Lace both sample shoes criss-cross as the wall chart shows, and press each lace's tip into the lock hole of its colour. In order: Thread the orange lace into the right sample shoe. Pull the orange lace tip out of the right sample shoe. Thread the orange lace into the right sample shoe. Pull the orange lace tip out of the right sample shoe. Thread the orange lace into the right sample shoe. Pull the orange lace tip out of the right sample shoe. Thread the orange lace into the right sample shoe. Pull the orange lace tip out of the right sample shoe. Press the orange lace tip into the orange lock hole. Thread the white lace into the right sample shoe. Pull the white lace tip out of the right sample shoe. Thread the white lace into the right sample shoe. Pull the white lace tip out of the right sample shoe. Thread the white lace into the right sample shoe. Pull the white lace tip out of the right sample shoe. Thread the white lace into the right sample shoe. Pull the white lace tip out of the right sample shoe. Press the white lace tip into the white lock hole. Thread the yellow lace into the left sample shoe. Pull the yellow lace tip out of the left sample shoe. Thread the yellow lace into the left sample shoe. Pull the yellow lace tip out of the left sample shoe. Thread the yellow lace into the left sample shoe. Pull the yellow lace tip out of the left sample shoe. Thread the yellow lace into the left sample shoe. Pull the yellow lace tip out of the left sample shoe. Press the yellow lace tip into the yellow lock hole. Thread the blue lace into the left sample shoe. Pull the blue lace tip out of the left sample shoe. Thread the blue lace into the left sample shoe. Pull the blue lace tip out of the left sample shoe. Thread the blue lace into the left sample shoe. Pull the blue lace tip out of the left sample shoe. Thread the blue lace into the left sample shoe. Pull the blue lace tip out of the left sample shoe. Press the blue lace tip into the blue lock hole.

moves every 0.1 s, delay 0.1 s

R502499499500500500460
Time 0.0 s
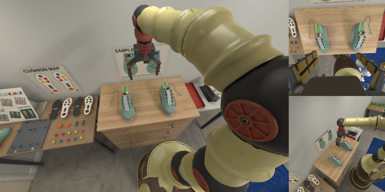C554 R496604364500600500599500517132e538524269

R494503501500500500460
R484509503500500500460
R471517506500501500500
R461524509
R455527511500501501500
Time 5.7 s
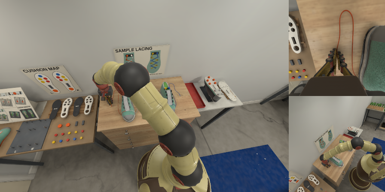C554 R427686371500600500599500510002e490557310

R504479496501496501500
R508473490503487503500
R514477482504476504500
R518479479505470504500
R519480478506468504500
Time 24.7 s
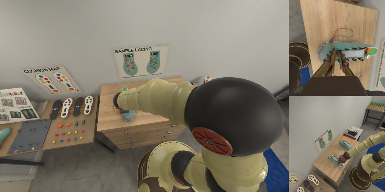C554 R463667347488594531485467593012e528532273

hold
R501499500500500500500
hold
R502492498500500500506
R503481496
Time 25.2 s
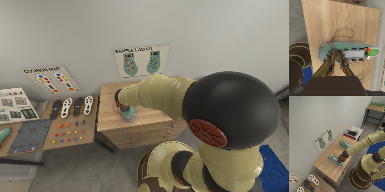C554 R463667347488595530485468594012e529532272

R503470495
R504464494
R500462497499503501500
R495461503497509502500
R489469510494517503500
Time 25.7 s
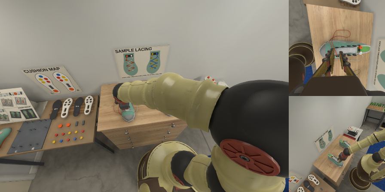C554 R463651345488595530488469594018e536528264

R483484516491525504500
R479497518490530505500
R478500519491532505500
R479499518491533505500
R480498517492533504500
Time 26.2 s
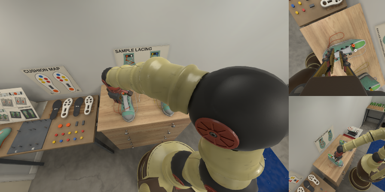C554 R453645353493598520535484592018e525530275

R480499517492532503500
R479499517492532503500
R480499517493532502500
R480500516493533501500
R480503516493532500500
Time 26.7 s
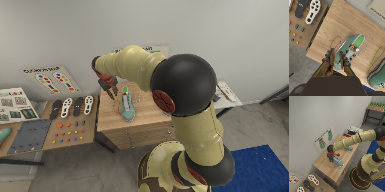C554 R442645362497600509581497558018e512536289

R480511516494532500500
R484521513495526499500
R490530509497518500500
R496535504499509500500
R500536500
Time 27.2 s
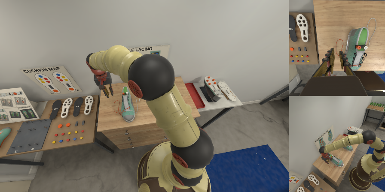C554 R434655368501600499599499517018e502545300

R502536498
R502538498501500501500
R502536499
R502531499
R502522499
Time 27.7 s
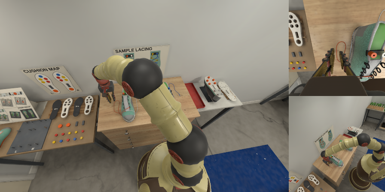C554 R434675368501600500599499516018e497551305

R502512498
R501503499
R501499499
hold
hold
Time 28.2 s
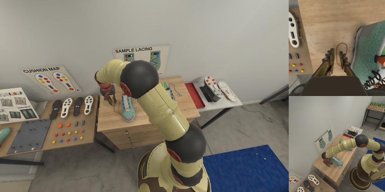C554 R434680368500600500599500516018e496552306

R503502490500499500497
R504506480500497500500
R504508474500496500500
R504507475500496500500
R503507482
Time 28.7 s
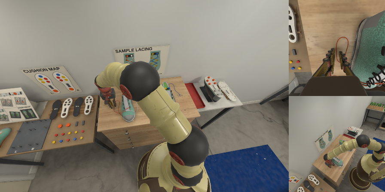C554 R435683360501600500598499521015e497551302

R502507489
R501508495499499500500
R501507498
R502504499
R502501499500500500485
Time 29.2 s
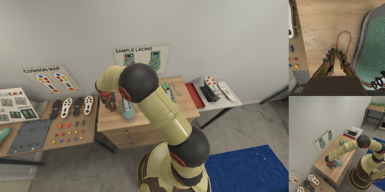C554 R435687357500600500598500522015e496552302

hold
R502501499500500500500
hold
hold
hold
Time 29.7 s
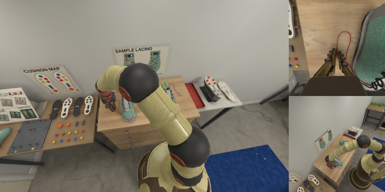C554 R435687357500600500598500522003e496552302

R502500499
hold
hold
R502488499
R501475499
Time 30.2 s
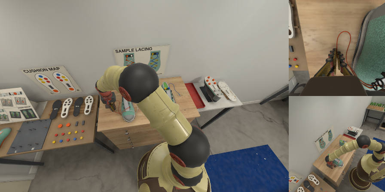C554 R435686357501600500598500522002e496551302

R499464497
R498462493500501500500
R496459489
R494456486500501500500
R493454484500502500500
